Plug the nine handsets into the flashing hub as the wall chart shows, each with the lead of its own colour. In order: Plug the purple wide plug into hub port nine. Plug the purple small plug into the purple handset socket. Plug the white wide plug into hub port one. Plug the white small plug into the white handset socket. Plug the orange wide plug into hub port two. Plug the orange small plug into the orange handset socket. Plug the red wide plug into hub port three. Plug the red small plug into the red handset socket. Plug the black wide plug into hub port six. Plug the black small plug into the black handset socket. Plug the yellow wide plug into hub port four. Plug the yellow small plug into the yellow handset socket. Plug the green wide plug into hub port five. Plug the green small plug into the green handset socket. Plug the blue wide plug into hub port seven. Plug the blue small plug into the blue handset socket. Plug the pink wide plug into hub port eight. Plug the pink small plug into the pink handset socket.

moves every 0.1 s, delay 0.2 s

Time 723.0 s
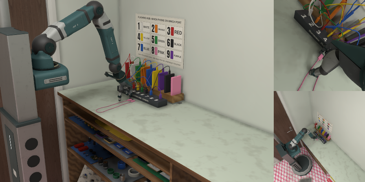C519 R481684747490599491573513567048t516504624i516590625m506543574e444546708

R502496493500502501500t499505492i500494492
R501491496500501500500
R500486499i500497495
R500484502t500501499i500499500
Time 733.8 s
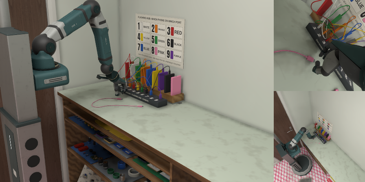C519 R473683754510599497557497582011t518528606i518565608m506544574e439546713

R495513503
R498510502
R499508501
R499506500
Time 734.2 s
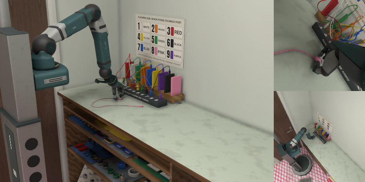C519 R471689756510599497556497583011t517528607i518566608m506543575e439551716

R499504500
Rt500505500i500495500
hold
hold
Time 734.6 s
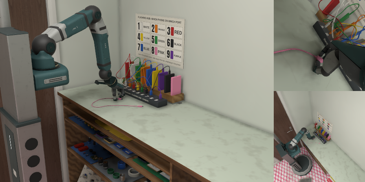C519 R470690756510599498556496583010t517529606i518565607m506543575e440552717

Ri501496500
Rt501498500i500499500
Rt501500499i501497499m500500497
R500502499i500498499
